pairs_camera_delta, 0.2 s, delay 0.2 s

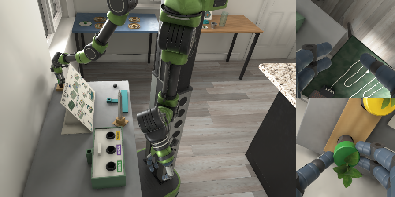R -672 -134 1748, -6 76 64, 67 51 -54, 27, tips 0 -23 145, 12 22 146, -12 22 147. L 42 277 862, -6 76 64, 67 51 -54, 38, tips 0 29 145, 12 -27 146, -12 -27 146. Base. Camera 1916, 6 -77 -64

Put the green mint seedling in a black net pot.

R: position x=+4 y=-50 z=-44 rotation rx=+2.3 ry=+0.8 rz=+11.4 grip=-15 thumb thumb_x=+0 thumb_y=+9 thumb_z=-3 index index_x=+0 index_y=-8 index_z=-3 middle middle_x=+0 middle_y=-9 middle_z=-2 | L: position x=+0 y=+0 z=+0 rotation rx=+0.1 ry=+0.0 rz=+0.0 grip=-1 thumb thumb_x=+0 thumb_y=+0 thumb_z=+0 index index_x=+0 index_y=+0 index_z=+0 middle middle_x=+0 middle_y=+0 middle_z=+0 | base forward=+0 left=+0 turn_left=+0.0
